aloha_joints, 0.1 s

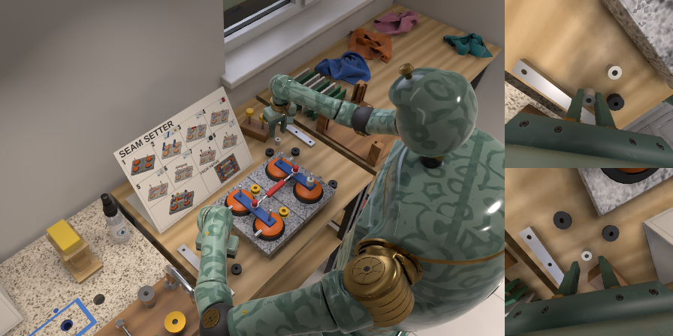R joints 43 29 -20 71 79 -125 -99, 534 -365 64, 1 0 -100, 50 87 1, 35. L joints 62 34 -80 94 92 -99 15, 452 164 34, 0 0 -100, -96 -26 0, 21. Torso joints 366. Base. Camera 114 613 1123, 30 -57 -77, -87 -49 2
[1.076, 0.596, -1.401, 1.636, 1.604, -1.727, 0.258, 0.19, 0.743, 0.511, -0.344, 1.247, 1.387, -2.178, -1.730, 0.32, 0.366, 0.000, 0.000, 0.000]

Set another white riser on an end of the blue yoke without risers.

[1.163, 0.575, -1.403, 1.679, 1.721, -1.824, 0.326, 0.15, 0.743, 0.511, -0.344, 1.245, 1.385, -2.175, -1.732, 0.32, 0.366, 0.000, 0.000, 0.000]
